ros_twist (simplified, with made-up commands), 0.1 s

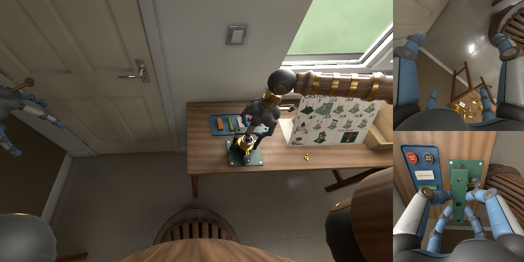R 516 -281 201, 2 4 -100, -72 69 1, 41, tips 0 -30 178, 31 3 177, 3 30 178, -27 -3 177. L 500 609 316, 0 0 -100, 0 -100 0, 195, tips 0 110 179, 110 0 179, 0 -110 179, -110 0 179. Base. Camera 105 -3 854, 54 -3 -84, -5 -100 0

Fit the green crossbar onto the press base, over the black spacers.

right_twist: {linear: {x: -0.001, y: -0.002, z: -0.019}, angular: {x: -0.09, y: 0.01, z: -0.08}}
right_gripper: {position: 0.025}
right_thumb: {thumb_x: 0.000, thumb_y: 0.000, thumb_z: 0.000}
right_index: {index_x: 0.000, index_y: 0.000, index_z: 0.000}
right_middle: {middle_x: 0.000, middle_y: 0.000, middle_z: 0.000}
right_ring: {ring_x: 0.000, ring_y: 0.000, ring_z: 0.000}
left_twist: {linear: {x: 0.000, y: 0.000, z: 0.000}, angular: {x: 0.00, y: 0.00, z: 0.00}}
left_gripper: {position: 0.195}
left_thumb: {thumb_x: 0.000, thumb_y: 0.000, thumb_z: 0.000}
left_index: {index_x: 0.000, index_y: 0.000, index_z: 0.000}
left_middle: {middle_x: 0.000, middle_y: 0.000, middle_z: 0.000}
left_ring: {ring_x: 0.000, ring_y: 0.000, ring_z: 0.000}
cmd_vel: {linear: {x: 0.000, y: 0.000}, angular: {z: 0.00}}
